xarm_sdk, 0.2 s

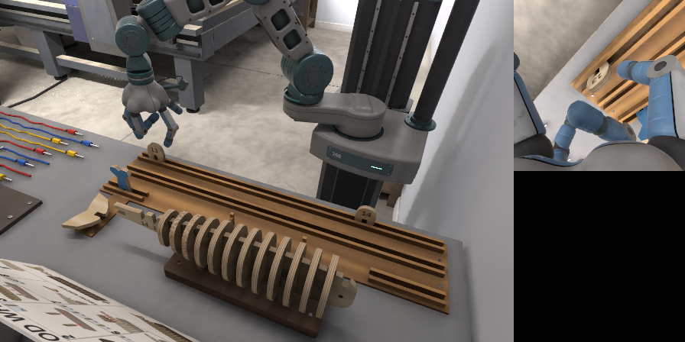R 417 -454 85, 0 0 -100, 100 9 0, 84, tips 0 -126 136, 43 0 158, 0 -23 98, -44 0 158. Base. Camera 950 130 578, -69 -35 -63, -47 88 3
arm.set_servo_cartesian([417.0, -454.0, 85.4, -180.0, -0.2, 95.4])
arm.set_gripper_position(443)
arm.move_thumb(0.0, -125.9, 135.8)
arm.move_index(43.1, 0.0, 157.8)
arm.move_middle(0.0, -23.3, 98.4)
arm.move_ring(-43.6, 0.0, 157.8)
base.move(0.0, 0.0, 0.0)

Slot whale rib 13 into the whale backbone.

arm.set_servo_cartesian([417.6, -453.1, 74.8, -180.0, -0.2, 95.5])
arm.move_thumb(0.0, -126.0, 135.7)
arm.move_index(42.5, 0.0, 157.5)
arm.move_middle(0.0, -23.7, 98.9)
arm.move_ring(-44.1, 0.0, 157.4)
